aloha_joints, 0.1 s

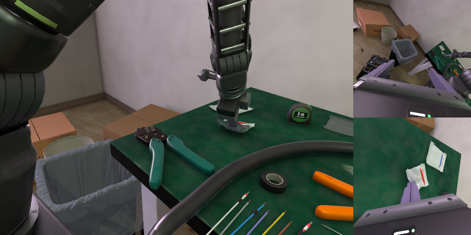R joints -36 -27 -125 109 -62 5 123, 26 -762 802, 11 -53 -84, 18 -82 54, 1. L joints -35 -10 -32 135 35 50 107, 372 38 1033, 12 -78 -61, -82 -42 38, 110. Torso joints 513. Camera -232 -154 1137, 55 -70 -45, -78 -62 2
[-0.611, -0.181, -0.556, 2.355, 0.602, 0.868, 1.872, 1.00, -0.626, -0.470, -2.190, 1.910, -1.078, 0.095, 2.142, 0.01, 0.513]

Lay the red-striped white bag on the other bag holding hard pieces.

[-0.611, -0.180, -0.556, 2.354, 0.603, 0.868, 1.872, 1.00, -0.633, -0.468, -2.202, 1.912, -1.079, 0.083, 2.148, 0.00, 0.513]
